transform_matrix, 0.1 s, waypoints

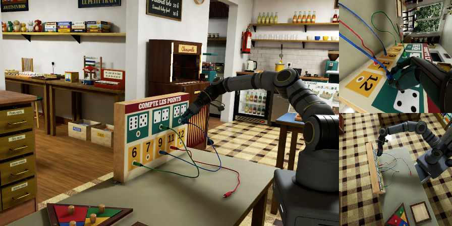R 526 -349 170, 59 -23 -77, 36 93 -1, 0, tips 13 30 104, 22 48 105, 5 38 52. Base. Camera 344 947 457, 19 -96 -19, -98 -20 4
matrix: -0.723 0.358 0.591 0.526 0.273 0.934 -0.231 -0.349 -0.635 -0.005 -0.773 0.170; gripper: 0.000; thumb: 0.013 0.030 0.104; index: 0.022 0.048 0.105; middle: 0.005 0.038 0.052
base: 0.000 0.000 0.000

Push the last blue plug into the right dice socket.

matrix: -0.737 0.305 0.603 0.538 0.236 0.952 -0.194 -0.351 -0.633 -0.001 -0.774 0.169; thumb: 0.016 0.050 0.096; index: 0.016 0.029 0.096
